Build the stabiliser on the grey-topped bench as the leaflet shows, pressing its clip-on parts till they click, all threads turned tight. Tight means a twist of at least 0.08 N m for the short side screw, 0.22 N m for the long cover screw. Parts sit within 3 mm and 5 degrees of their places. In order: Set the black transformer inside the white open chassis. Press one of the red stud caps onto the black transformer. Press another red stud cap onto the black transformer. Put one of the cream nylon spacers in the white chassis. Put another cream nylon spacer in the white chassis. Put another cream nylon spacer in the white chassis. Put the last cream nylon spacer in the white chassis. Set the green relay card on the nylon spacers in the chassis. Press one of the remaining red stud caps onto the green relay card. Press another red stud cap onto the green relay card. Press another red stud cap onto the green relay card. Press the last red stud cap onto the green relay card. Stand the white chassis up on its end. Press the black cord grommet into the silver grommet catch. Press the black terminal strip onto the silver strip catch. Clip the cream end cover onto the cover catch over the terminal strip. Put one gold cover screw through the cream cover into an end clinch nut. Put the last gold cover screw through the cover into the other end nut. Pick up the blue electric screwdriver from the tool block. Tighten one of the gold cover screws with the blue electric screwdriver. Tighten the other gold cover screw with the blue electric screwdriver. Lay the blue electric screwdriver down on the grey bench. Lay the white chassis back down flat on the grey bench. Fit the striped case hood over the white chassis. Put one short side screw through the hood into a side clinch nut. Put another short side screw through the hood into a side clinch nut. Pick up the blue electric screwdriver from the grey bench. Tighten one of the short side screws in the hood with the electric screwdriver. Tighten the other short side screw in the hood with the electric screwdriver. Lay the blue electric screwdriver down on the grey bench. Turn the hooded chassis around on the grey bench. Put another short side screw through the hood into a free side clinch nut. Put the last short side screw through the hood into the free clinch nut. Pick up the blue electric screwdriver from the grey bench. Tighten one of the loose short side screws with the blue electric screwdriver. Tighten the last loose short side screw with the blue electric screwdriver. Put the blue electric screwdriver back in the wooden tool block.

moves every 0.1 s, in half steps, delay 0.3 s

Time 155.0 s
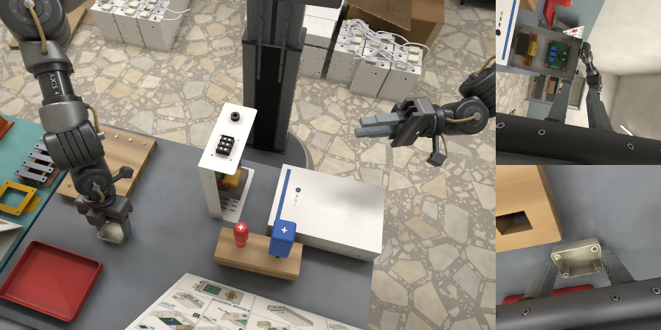C560 R416696316494597476597500475063e405592380 L557633350401501489500400499026e661585390

R541414514472478483500e410444553 L409460494500516500538
R555408521463468477500 L402458494500518500500
R566406526456464474500 L401456492498518501500
R571408527453464474500 L403458493497516499500
R573406526453462474500e431500583 L405458492500516500500
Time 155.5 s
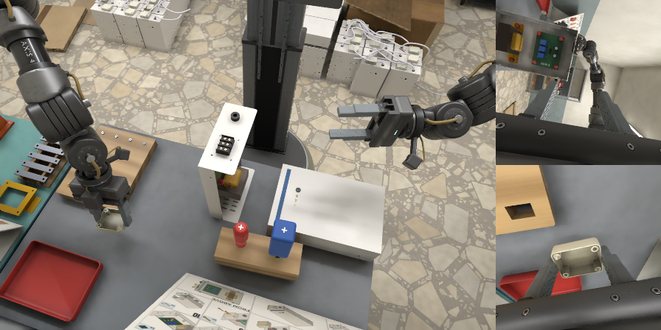C560 R422679318504593463599490486063e393581385 L540626348400500500500400499070e655587381

R574404527452462472500e443504577 L404458490500518500500
R572404528450462473500 L404458490500518500500
R569404531450462473500 L404460490500518500500e416490433
R568402533450462473500 L403460493500516500500
R567402535452462472500 L406468501499512498500
